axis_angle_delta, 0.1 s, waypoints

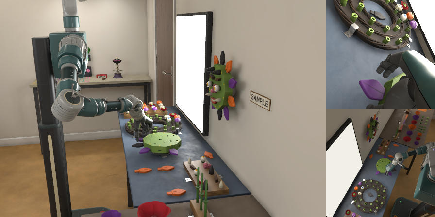R 361 -181 66, -1 0 -100, 57 82 -1, 60, tips 15 9 124, 24 84 125, 6 84 126, -10 41 61, -22 40 55. Base. Camera 217 -1596 626, 17 94 -28, 98 -18 -1

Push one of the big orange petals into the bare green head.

position: -0.2 -1.0 3.0; gripper: 6.2; thumb: 0.0 -0.1 0.0; index: 0.0 0.1 0.0; middle: 0.0 0.1 0.0; ring: 0.0 0.0 0.3; little: 0.1 0.0 0.2
base: 0.0 0.0 0.0
